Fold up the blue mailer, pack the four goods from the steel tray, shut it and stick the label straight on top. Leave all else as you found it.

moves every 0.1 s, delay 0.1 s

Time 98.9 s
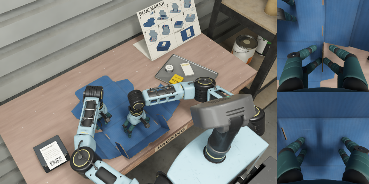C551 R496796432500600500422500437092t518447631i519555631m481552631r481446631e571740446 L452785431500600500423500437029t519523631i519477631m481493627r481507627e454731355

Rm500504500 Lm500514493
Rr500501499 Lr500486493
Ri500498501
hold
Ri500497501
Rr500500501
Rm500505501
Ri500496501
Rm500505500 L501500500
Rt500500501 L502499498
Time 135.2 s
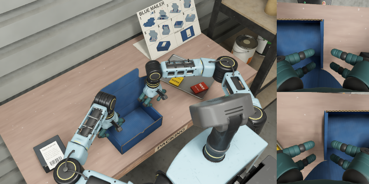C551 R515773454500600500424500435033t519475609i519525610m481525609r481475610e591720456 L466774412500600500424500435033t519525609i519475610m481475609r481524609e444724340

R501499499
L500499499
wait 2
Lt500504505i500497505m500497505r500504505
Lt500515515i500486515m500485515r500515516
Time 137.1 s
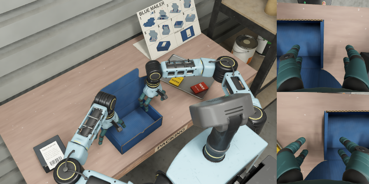C551 R515773454500600500424500435104t519439631i519559632m481559631r481441631e591720456 L467774412500600500424500435112t519566631i519434631m481434631r481566631e444724340

Rt500495500m500507500
Rr500498500
R502500500t500501499i500496500m500496500r500504500 Lt500497500i500504500m500504500r500496500
R507499502t500505499i500495500m500495500r500506500 L498498494t500488500i500512500m500512500r500487500
R514498506500501500500t500504500i500495500m500495500 L494496488i500512500
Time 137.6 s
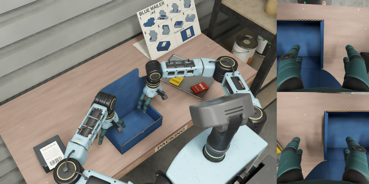C551 R515773454500600500424500435112t519435631i519565631m481565631r481435631e591720456 L467774412500600500424500435112t519565632i519434631m481434631r481566631e444724340

R529496513500502500500i500498501m500497501r500503501 L489492476t500490500i500511500m500511500r500488500
R543495519500503500500t500510502i500484503m500484503r500515503 L487490463t500490500i500511500m500511500r500489500
R554494524500504500500t500503501i500495501m500495501r500505501 L494492453500501500500t500490500i500511500m500511500r500488500
R560493527500504500500t500510502i500484502m500485502r500516502 L506497447t500490500i500511500m500511500r500488500
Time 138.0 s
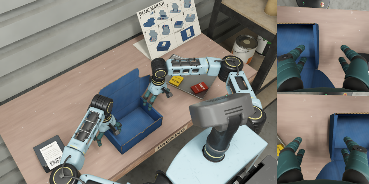C551 R525772459500600500423500436096t519443632i519555633m481555633r481445633e604719457 L463771404500600500424500435083t519550632i519450631m481450632r481550631e441723329

R562493528500504499500t500496499i500506498m500506498r500494498 L518502447t500490500i500511500m500510500r500489500
R562493529500504499500m500507498 L524505451499501500500t500490500i500511500m500511500r500488500
R561494529500505499500 L523505460t500490500i500511500m500511500r500488500
R559494528500505499500t500498499 L518504471499501500500t500489500i500512500m500511500r500488500
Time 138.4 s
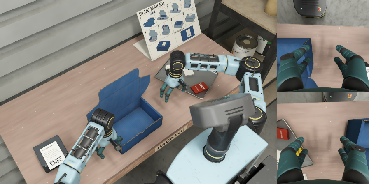C551 R543770467500600500420500440095t519443632i519554633m481554632r481446632e618719454 L467772389500600500423500436062t519539632i519461631m481460632r481538631e439723318

R548494522 L511502483t500495500i500510500m500511500r500495500
R535496516500502499500 Lt500494500i500505500m500505500r500495500
R520498508 Lt500497499i500503499m500503499r500497499
R509499504 Lt500490497i500512497m500511497r500487497
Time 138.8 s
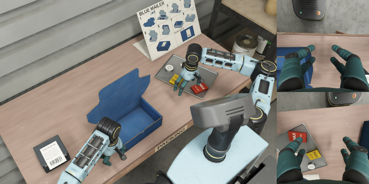C551 R560768476500600500418500443102t519441631i519559631m481559631r481441631e632718449 L472773381499600500423499437042t519530632i519472631m481472632r481529631e440723313

L500500499t500498500i500502500m500502500r500498500
hold
Lt500503501i500496501m500497501
hold
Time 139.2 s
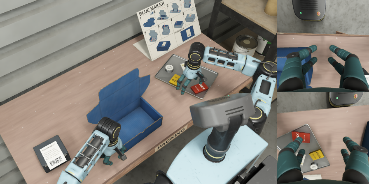C551 R562768477500600500417500444102t519441631i519559631m481559631r481441631e633718449 L472773381500600500423499437032t519525631i519477631m481476631r481523631e440723313

R500498499e499495500 L500499499e499495499
R500493499e499490500 L500494499r500501500e499490499
R500485499e499483500 L500485499e500483500
R500476498e499477500 L501476499e500477500
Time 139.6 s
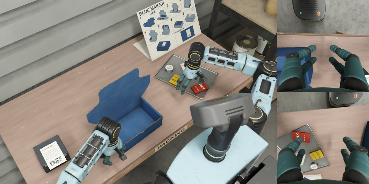C551 R562768477500600500417500444102t519441631i519559631m481559631r481441631e633716449 L472772381500600500423499437036t519526631i519474631m481474631r481525631e439722313

R500468498e499471500 L501469499e500471500
R501464499e499469501 L501464499e500469501
R501465499e499470501 L500466499e500469500
R500468499e499471500 L500468499e500470500
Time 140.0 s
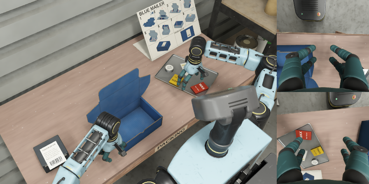C551 R562758477500600500417500444102t519441631i519559631m481559631r481441631e633708449 L472763381500600500423499437036t519526631i519474631m481474631r481526631e439713313

R500471499e499471501 L500471499e500471500
R500472499e499471501 L500473499e500472500
R500477499e500472500 L500478499e500474500
R500485499 L500486499e500482500
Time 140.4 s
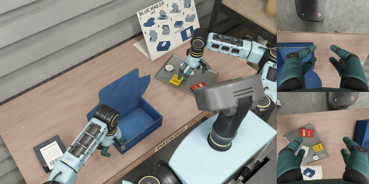C551 R562748477500600500417500444102t519441631i519559631m481559631r481441631e633698449 L472752381500600500423499437036t519526631i519474631m481474631r481526631e439703313

hold
hold
hold
hold
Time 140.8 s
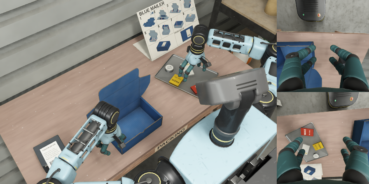C551 R562744477500600500417500444102t519441631i519559631m481559631r481441631e633693449 L472749381500600499423499437036t519526631i519474631m481474631r481526631e439699313

hold
R501499498 B502500500
L501499499 B509498500
B522496500
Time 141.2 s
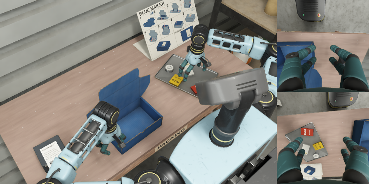C551 R562744477500600500417500444102t519441631i519559631m481559631r481441631e633693449 L472749382500600500423499437036t519526631i519474631m481474631r481526631e439699313

B535494500
B544492500
B546491501
B543492501
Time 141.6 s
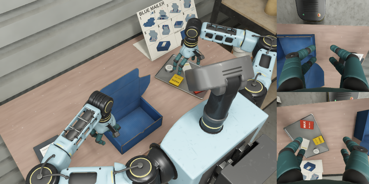C551 R555744491500600500417500444102t519441631i519559631m481559631r481441631e627693460 L465749395500600500423499437036t519526631i519474631m481474631r481526631e433699324

B535494500
B522496500
hold
hold
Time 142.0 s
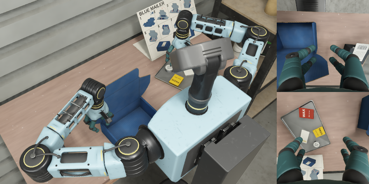C551 R548745503501600499417500443102t519441631i519559631m481559631r481441631e620693473 L458749407500600499423499436036t519526631i519474631m481474631r481526631e426698337

hold
hold
L498501502
hold
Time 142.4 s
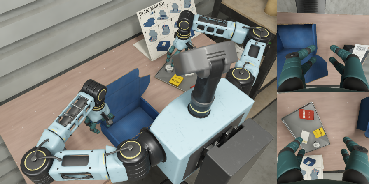C551 R549744501500600500417500444102t519441631i519559631m481559631r481441631e620693473 L459749405499600500423499436036t519526631i519474631m481474631r481526631e426698337

hold
hold
R506503498 L502503495
R511510499500501500500 L501508492
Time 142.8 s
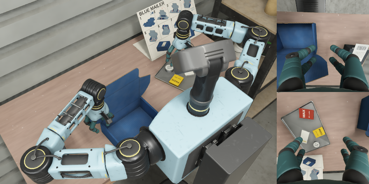C551 R549744502500600500417500444102t519441631i519559631m481559631r481441631e620693473 L459749406500600500423499436036t519526631i519474631m481474631r481526631e426698337

R520520500500502500500 L502517486
R528527500500504500500 L503524481500501500500
R535533499500505500500 L504529477
R538536499500505500500 L504529476501501500500
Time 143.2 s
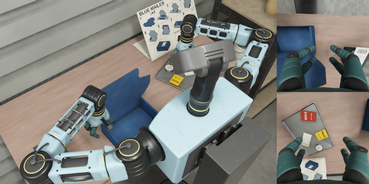C551 R555751502500600500416500446102t519441631i519559631m481559631r481441631e624694471 L459755402500600500423499437036t519526631i519474631m481474631r481526631e427700333

R539538500501504500500 L503523480
R539538500501504500500 L502516486
R538537500501504500500 L501509492
R536534500500504500500
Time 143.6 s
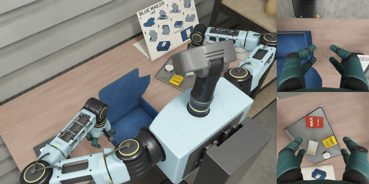C551 R568764502500600500413500450102t519441631i519559631m481559631r481441631e632694465 L460763395499600501422500437036t519526631i519474631m481474631r481526631e428702327

R529527499500504500500
R520518499
R511509499
hold
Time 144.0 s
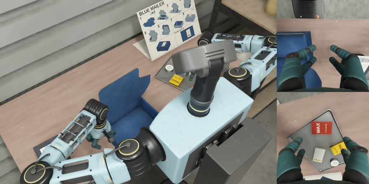C551 R578774503500600500411500454102t519441631i519559631m481559631r481441631e637694460 L460763395499600500422500437036t519526631i519474631m481474631r481526631e428702326

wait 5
R499499499
hold
hold
hold
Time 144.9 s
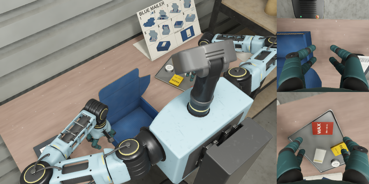C551 R578774503500600500411500454102t519441631i519559631m481559631r481441631e637694460 L460763395499600500422500437036t519526631i519474631m481474631r481526631e428702326

R501507498m500499500r500501500
R501517498t500505501i500493502m500493502r500508502
R502534497500501500500t500501500i500500499m500499500r500501500
R502546497t500506501i500491501m500491501r500509501
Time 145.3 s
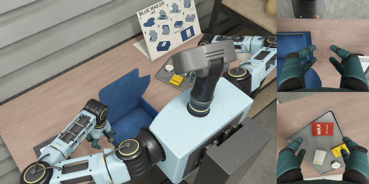C551 R578777502500600500411500454098t519443632i519557632m481556632r481444632e637694461 L460763395499600500422500437036t519526631i519474631m481474631r481526631e428702326

R502545497t500499499i500502499m500502499r500497499
R502535497501501500500
R501523498
R501517498
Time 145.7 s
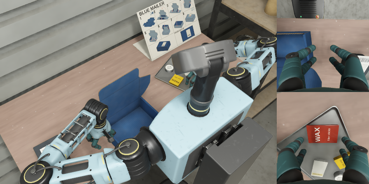C551 R579792502500600500411500455097t519443631i519556632m481556632r481444632e633698464 L460763395499600500422500437036t519526631i519474631m481474631r481526631e428702326

R500512499
R500508499
hold
hold
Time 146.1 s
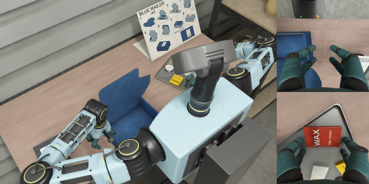C551 R579796502500600500411500455099t519442631i519558631m481557631r481442631e632699465 L460763395499600500422500437036t519526631i519474631m481474631r481526631e428702326

hold
Rt500506500i500495500m500495500r500505500
hold
Rt500506500
Rt500506500i500495500m500495500r500505500
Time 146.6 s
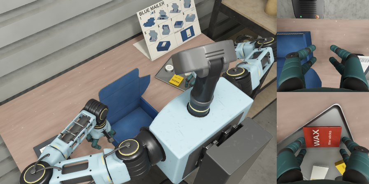C551 R579796502500600500410500455093t519447631i519556631m481555631r481445631e632699465 L460763395500600500422500437036t519526631i519474631m481474631r481526631e428702326

Rt500506500i500494500m500495500r500505500
R501501500t500506500m500494500r500505500
Rt500507500i500494500m500494500r500505500
Rt500507500i500494500m500494500r500506500
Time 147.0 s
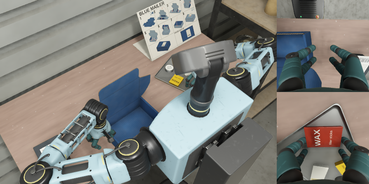C551 R579796502500600500410500455084t519452630i519552631m481551631r481449631e632699465 L460763395500600500422500437036t519526631i519474631m481474631r481526631e428702326

Rt500502500i500498500m500494500r500506500
Rt500501501m500493501r500506501
Rr500506501
Ri500498501m500493501r500506501
Rr500505500
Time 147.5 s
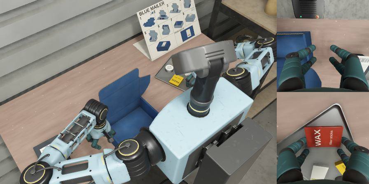C551 R579796502500600501410500455082t519454631i519552630m481548631r481454631e632699465 L460763395500600500422500437036t519526631i519474631m481474631r481526631e428702326

hold
Rt500501500r500505500
Ri500499500m500499500r500505500
Rr500505500
Rr500505500
Rr500505500
Rr500505500
Rr500505500
Rt500501500i500497500m500497500r500502500
Rt500505500i500491501m500492501r500506500
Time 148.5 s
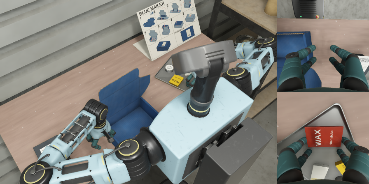C551 R579796502500600501410501455082t519454631i519552631m481547631r481461631e632699465 L460763395500600500422500437036t519526631i519474631m481474631r481526631e428702326

Rt500509500i500485501m500486500r500511499
Rt500511500i500484501m500484500r500514499
Ri500484501r500510499
Rt500513500i500482501r500509499
Rt500512500m500495500
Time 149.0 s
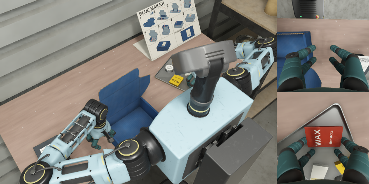C551 R579796502500600501411500455079t519455631i519550631m481537631r481473630e632699465 L460763395500600500422500437036t519526631i519474631m481474631r481526631e428702326

Ri500482500
hold
hold
R501498499
R501493499
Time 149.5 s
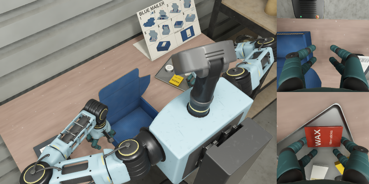C551 R579796502500600501411500455079t519455631i519550631m481536631r481477629e632699465 L460763395500600500422500437036t519526631i519474631m481474631r481526631e428702326

R500482499
R498469498i500483500m500494500
R495455495
R490446492500499500500
